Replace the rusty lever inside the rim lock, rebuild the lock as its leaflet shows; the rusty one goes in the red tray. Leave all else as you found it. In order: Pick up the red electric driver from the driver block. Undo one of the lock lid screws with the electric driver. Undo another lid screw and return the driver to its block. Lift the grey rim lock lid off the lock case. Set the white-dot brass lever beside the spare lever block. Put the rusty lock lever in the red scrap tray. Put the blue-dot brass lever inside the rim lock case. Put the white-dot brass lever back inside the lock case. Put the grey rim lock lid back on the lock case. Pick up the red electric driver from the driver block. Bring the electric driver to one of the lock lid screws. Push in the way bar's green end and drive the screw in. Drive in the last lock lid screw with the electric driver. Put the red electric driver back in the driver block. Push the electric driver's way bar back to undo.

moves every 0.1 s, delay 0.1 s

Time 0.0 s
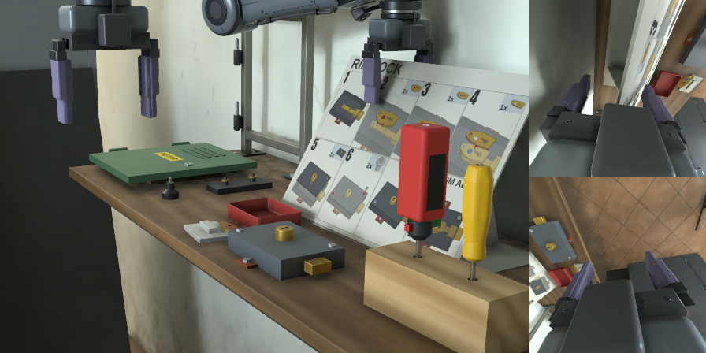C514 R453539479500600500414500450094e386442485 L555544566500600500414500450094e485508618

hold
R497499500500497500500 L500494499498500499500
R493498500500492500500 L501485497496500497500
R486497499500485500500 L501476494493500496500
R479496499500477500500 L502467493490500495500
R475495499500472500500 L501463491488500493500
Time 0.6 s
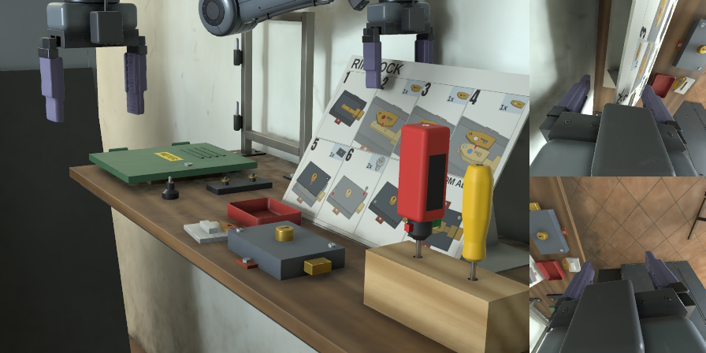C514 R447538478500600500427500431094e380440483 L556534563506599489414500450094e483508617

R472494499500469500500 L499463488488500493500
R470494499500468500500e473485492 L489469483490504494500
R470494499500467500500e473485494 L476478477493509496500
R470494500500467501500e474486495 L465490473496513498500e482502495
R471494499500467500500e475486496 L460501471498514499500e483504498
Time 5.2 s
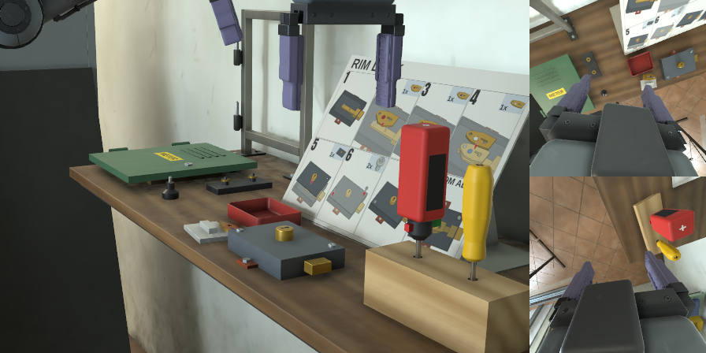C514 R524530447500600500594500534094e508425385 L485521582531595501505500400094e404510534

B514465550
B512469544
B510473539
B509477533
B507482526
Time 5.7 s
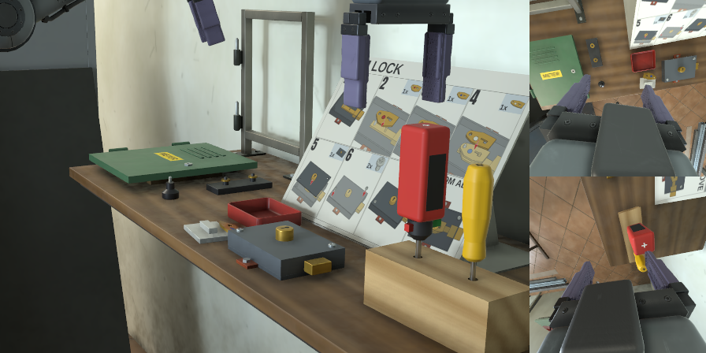C514 R537530454500600500587500549094e532425391 L477521582530595506521500402094e405510520

B505487519
B503491512
B501495506
hold
hold
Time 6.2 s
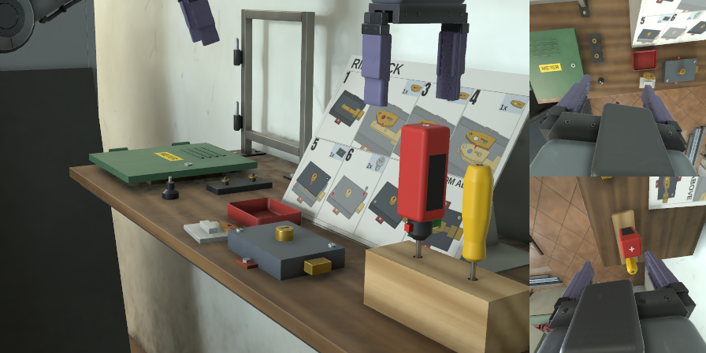C514 R540530457500600500585500553094e538425392 L475521581530595507525500403094e406510517

hold
hold
hold
L501500500
L504501501501500500500
L508502502503499501500
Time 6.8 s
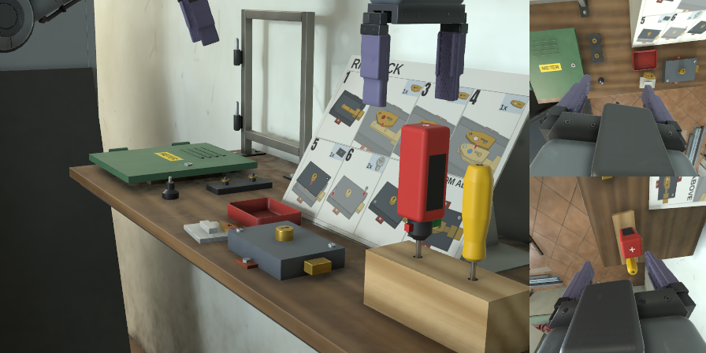C514 R540530457500600500585500553094e538425392 L475522581530595508525500403094e406510517

L512503502504499501500e499500505
L516504503505499501500e500499504
L521505501506499500500e500499507
L524506501507499500500e498499509
L527509498507499499500e498499510
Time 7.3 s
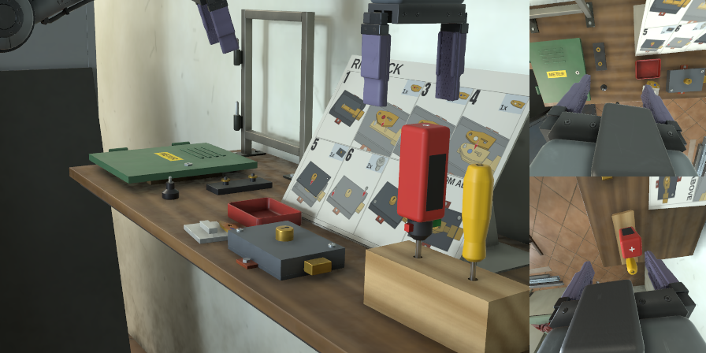C514 R540530457500600500585500553094e538425392 L485524582528594519527511404094e405509522

L531510495507500498500e498499511
L533513492508500497500e497499512
L535517487507501495500
L536521480505503494500
L535526474504504493500e496497515
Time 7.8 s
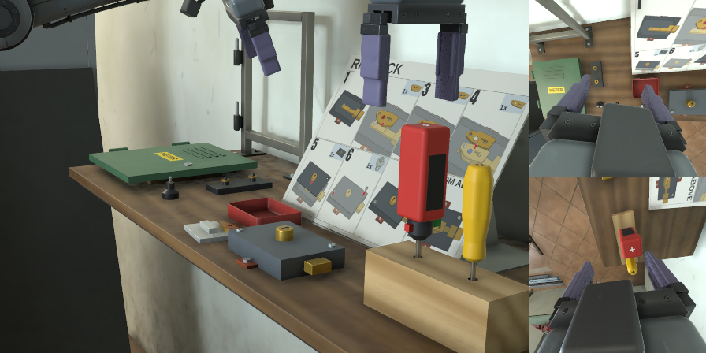C514 R540530457500600500585500553094e538425392 L504533576534589530527522406094e404508529

L533531467502505493500e495496517
L531536460500509492500e496494520
L533533455499515491500e499491526
L535520457502524490500e504486534
L536503463506533489500e509480542
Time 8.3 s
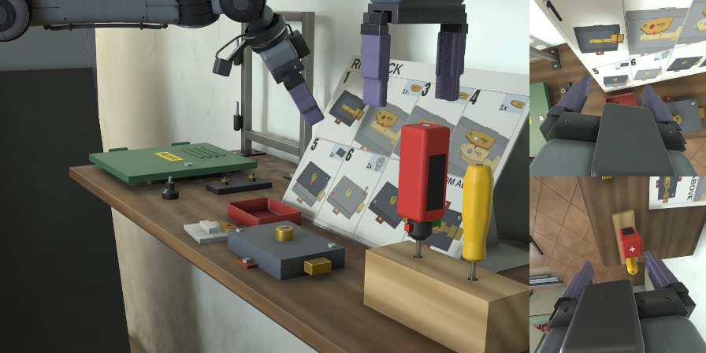C514 R540530456500600500585500553094e538425392 L523549555554581523507522403094e403503544

L529495469508539491500e512474546
L516496472508540494500e512470545
L503502473506536498500e513468541
L494507472503530502500e516469533
L488510472502524506500e520471525
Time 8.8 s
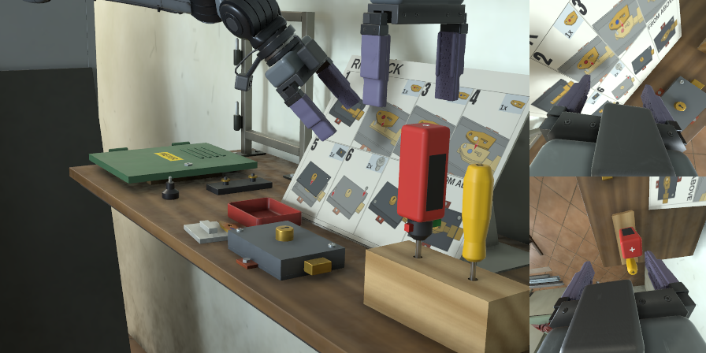C514 R540530457500600500585500553094e538425392 L529550539565576491448535422094e411488566

L484511474502519509500e522472520
L479513481503516511500e522473517
L474515492504513512500e519473515
L471516502504511512500e517473514
L469515511505509513500e515472513
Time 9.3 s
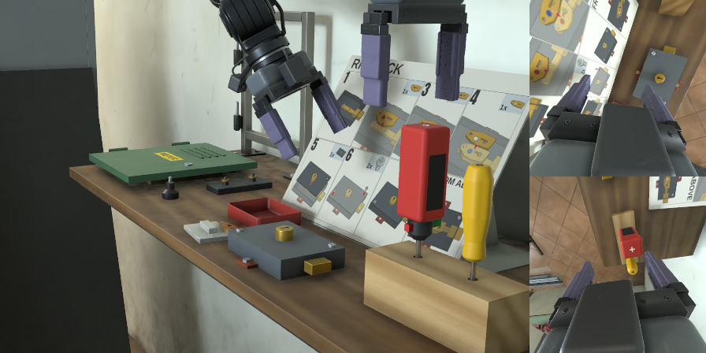C514 R540530457500600500585500553094e538425392 L517558531544588480422525442094e421473575

L467514519506507514500e513473512
L467512524506505514500e511474510
L467510528506503513500e509476509
L469507531506502512500e507477508
L470504531506501511500e506479507
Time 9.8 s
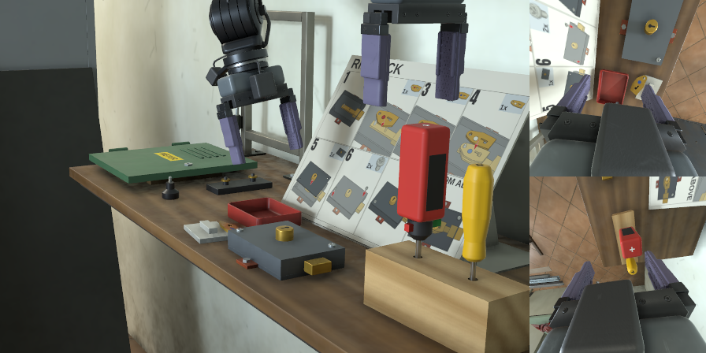C514 R540530457500600500585500553094e538425392 L498564545519597488413511451094e427459581

L473502530506500510500e505481506
L476501527505499509500e504484505
L479499525505498508500e503486504
L483498521504499507500e502488503
L486499516503499505500e502491502
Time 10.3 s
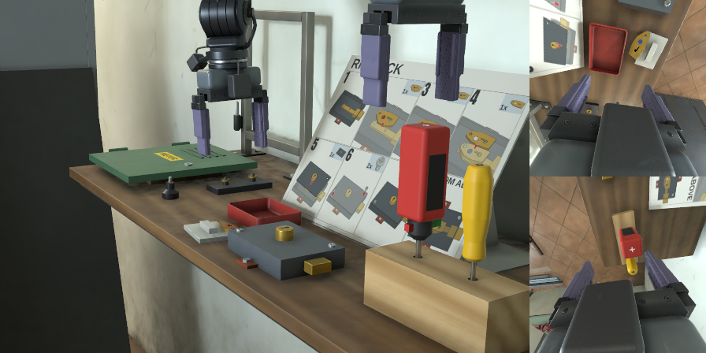C514 R540530457500600500585500553094e538425392 L486564560503600498413502450094e428450584

L490499511502499503500e503493501
L494499507502499502500e500496501
L499499503501500501500
hold
hold
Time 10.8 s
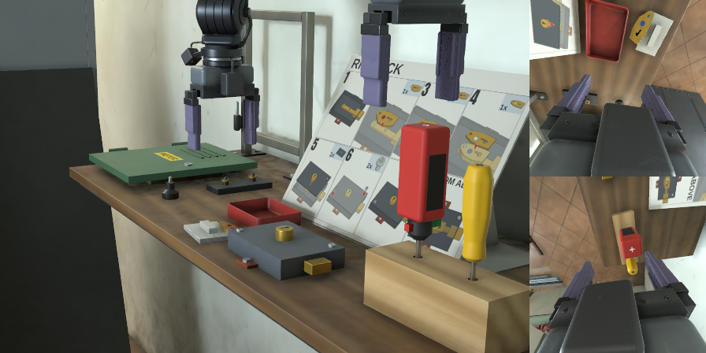C514 R540530457500600500585500553094e538425392 L483563563500600500414500450094e428448584

L500500500
hold
R504504504
R509510509500499500476
R512519512
R512527512
R508534508
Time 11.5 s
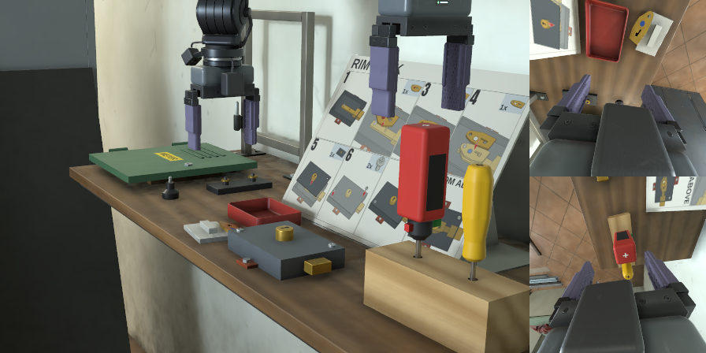C514 R544536461499600500584501554094e539430399 L483564563500600500414500450094e428448584

R503536503
R500532500
R500525499e499511508
R500517500e499507506
R500509500
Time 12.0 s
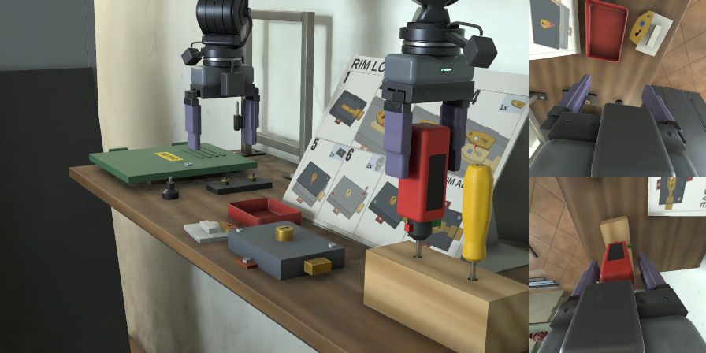C514 R546553462500600500584501554070e538438404 L483564563500600500414500450094e428448584

R500504500
hold
hold
R500500499500500500460
R500500499500500500460
R500500500500500500460
